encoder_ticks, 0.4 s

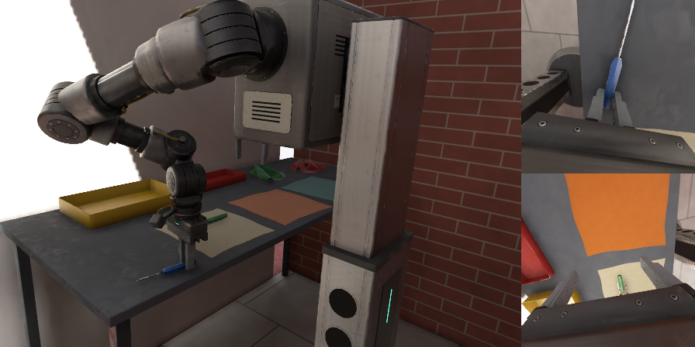R joints 101 32 -117 123 -67 -4 89, 429 -222 183, 0 0 -100, -100 0 0, 110. L joints 69 23 -128 132 -66 -45 96, 243 209 14, 0 0 -100, 99 -16 0, 16. Torso joints 804. Base. Camera -392 718 448, 62 -75 -25, -76 -64 4
3192,2409,720,3452,1282,2002,3059,110,2832,2312,590,3552,1299,1534,3145,16,804,0,0,2048

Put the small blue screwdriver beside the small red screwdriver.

3191,2410,719,3452,1282,2002,3058,110,2871,2283,588,3600,1263,1555,3230,11,805,0,0,2048
